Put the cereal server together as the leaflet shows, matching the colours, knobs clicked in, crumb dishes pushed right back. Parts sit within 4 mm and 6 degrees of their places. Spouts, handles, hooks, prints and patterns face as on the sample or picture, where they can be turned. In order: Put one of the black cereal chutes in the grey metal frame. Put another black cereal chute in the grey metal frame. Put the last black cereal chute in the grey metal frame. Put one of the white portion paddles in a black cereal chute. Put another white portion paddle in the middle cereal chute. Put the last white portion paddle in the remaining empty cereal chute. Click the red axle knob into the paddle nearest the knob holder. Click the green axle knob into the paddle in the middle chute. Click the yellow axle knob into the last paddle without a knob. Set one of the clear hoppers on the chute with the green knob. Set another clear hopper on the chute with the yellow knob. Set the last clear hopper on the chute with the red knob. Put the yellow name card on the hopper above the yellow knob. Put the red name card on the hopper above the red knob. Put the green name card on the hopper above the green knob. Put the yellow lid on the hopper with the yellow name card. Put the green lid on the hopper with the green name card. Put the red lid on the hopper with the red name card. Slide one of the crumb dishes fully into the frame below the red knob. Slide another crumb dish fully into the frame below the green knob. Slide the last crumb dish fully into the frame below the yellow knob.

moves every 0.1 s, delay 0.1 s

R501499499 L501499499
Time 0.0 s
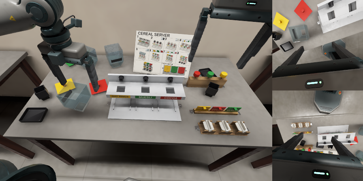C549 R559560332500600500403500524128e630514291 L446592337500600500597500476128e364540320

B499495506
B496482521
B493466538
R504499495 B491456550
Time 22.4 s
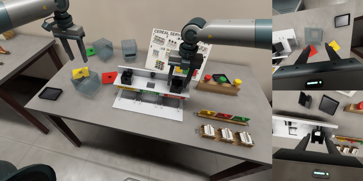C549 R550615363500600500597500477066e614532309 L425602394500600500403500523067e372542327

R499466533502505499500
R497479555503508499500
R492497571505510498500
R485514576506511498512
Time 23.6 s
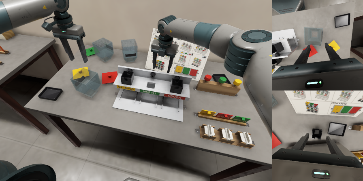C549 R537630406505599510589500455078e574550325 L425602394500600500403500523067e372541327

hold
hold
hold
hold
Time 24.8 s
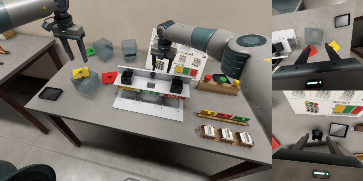C549 R538632407505599511589500455078e574551325 L425602394500600500403500523067e372542327

R500517499
R501524499
R501526499
R501525499
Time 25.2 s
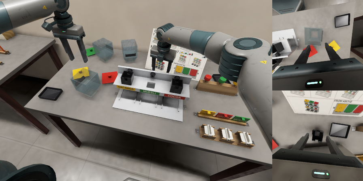C549 R537638407505599511589500455078e573555325 L425602394500600500403500523067e372542327

R501521499
R501514498
hold
hold
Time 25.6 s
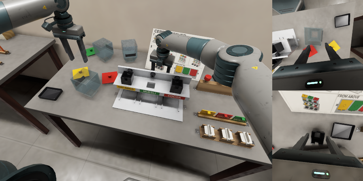C549 R538645407505599511589500455078e572558325 L425602394500600500403500523067e372542327

hold
hold
R500499498501500500460
R500499498501500500460
R501499498500500500460
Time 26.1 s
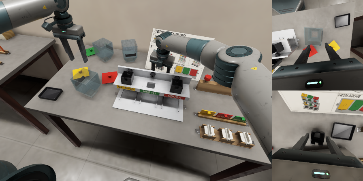C549 R538645407506599511589500455070e572559325 L425602394500600500403500523067e372542327

R501498498500500500490
R501492498500500500490
R500481498500500500490
R501463499
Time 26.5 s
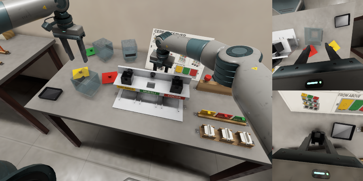C549 R538644407506599511589500455053e572557325 L425602394500600500403500523067e372542327

R500445500500499500500
R500431501500497500500
R498422501500495501500
R495418495500494501500
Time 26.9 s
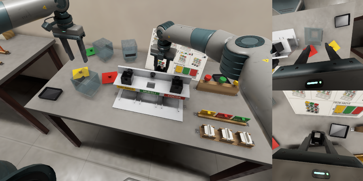C549 R537627408506599511590500456053e574546325 L425602394500600500403500523067e372542327

R491418486500493500500
R486422473500492500500e510450492
R481430460499492500500
R477440447499492500500
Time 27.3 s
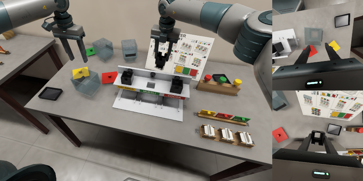C549 R534602403504599512593500464053e579530322 L425602394500600500403500523067e372542327

R474452437499492500500
R472471432499492500500
R472495431499493500500
R476522441499494500500
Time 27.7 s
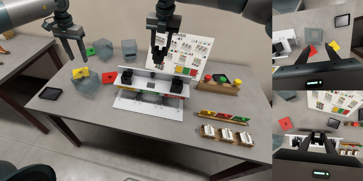C549 R525587385504599513596500472053e587518317 L425602394500600500403500523067e372542328

R483546457
R491554474
R496549487499499501500
R498533494
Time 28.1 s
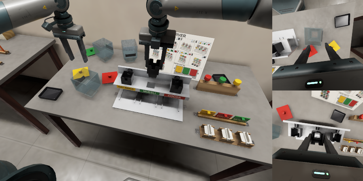C549 R520598372504599512597499476053e589522318 L425602394500600500403500523067e372542328

R500518497
R500507497
hold
hold
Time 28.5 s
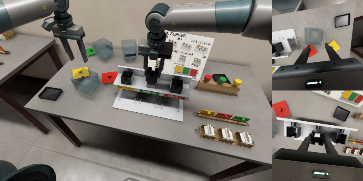C549 R520607371503599512597500477053e590527319 L425602394500600500403500523067e372542328

hold
R500505499
R499512500
R499517500
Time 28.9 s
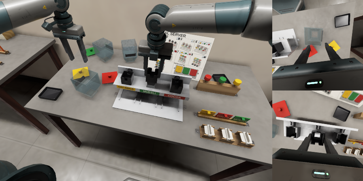C549 R520608371503599512597500477053e590527319 L425602394500600500403500523067e372542328

R500518500
R500518499
R501518498
R501517498e497510503
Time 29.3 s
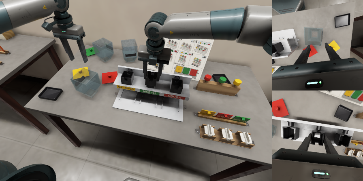C549 R519615371503599512597500477053e589532320 L425602394500600500403500523067e372542327

R501516498e496508503
R500511499
hold
hold
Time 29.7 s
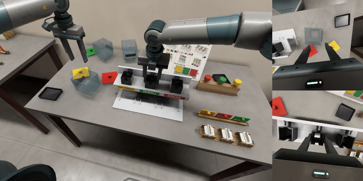C549 R519619371503599512597500477053e589533320 L425602394500600500403500523067e372542328

hold
R501501499500500500513
hold
hold
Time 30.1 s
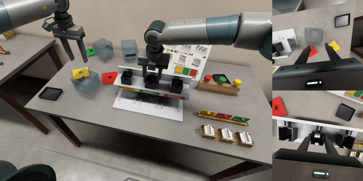C549 R519620371503599512597500477066e589533321 L425602394500600500403500523067e372542328

hold
R501491498
R501480498
R501467498
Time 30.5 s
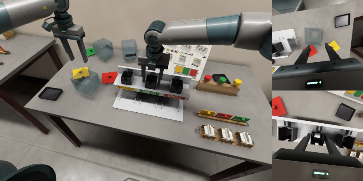C549 R519618371503599512597500477066e589532320 L425602394500600500403500523067e372542327

R502458498
R512459489
R530469475498500500500
R549483461
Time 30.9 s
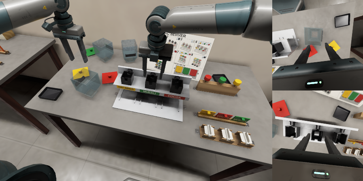C549 R521607370503599512597500477066e591527319 L425603394500600500403500523067e372542327

R562496452497500501500
R567505448497500501460
R567513446496500501460e567506462
R566519446495500501478e565510459
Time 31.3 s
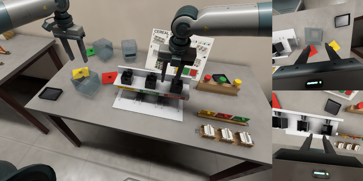C549 R542606353502600509597500477026e615524307 L425602394500600500403500523067e372542328

R566524447e561514457
R565529448496500500500e559519455
R564534449496500500500e554523454
R562538450496500500500e551526452
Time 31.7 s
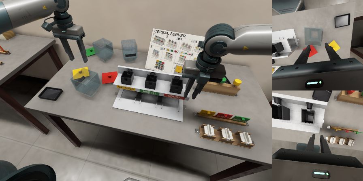C549 R561613339501600506597500477023e630527296 L425602394500600500403500523067e372542328

R561542452496500501500e548529449
R556543456496500501500e542529451
R551542460
R539539468497500500500
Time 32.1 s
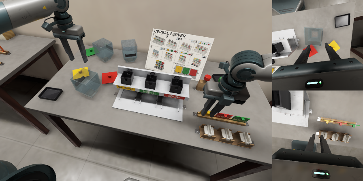C549 R581628323500600502597500477023e649538276 L425602394500600500403500523067e371542328

R524535480
R511532490
R504530497
R501528499
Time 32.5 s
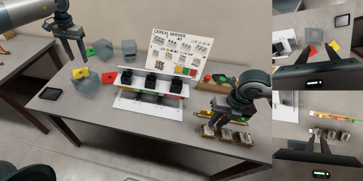C549 R587640319500600500597500477023e653545271 L425602394500600500403500523067e371542328

R500526499e497512507
R500520499
R500512498
R500506499
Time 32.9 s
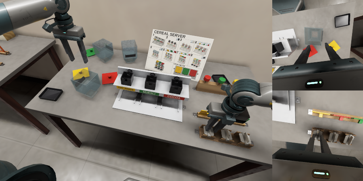C549 R587648319500600500597500477023e652550273 L425604394500600500403500523067e371542328

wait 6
R500499500
hold
hold
R500499499500500500477
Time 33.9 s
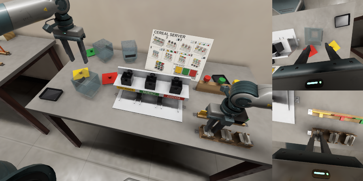C549 R587649319500600500597500477023e652550273 L425604394500600500403500523067e371542328

hold
hold
hold
R500494499
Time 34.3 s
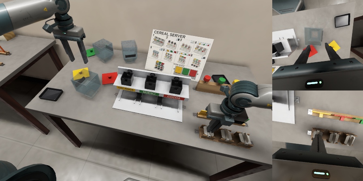C549 R587649319500600500597500477002e652550273 L425604394500600500403500523067e371542328

R500484499
R494473503
R483466509
R469460518
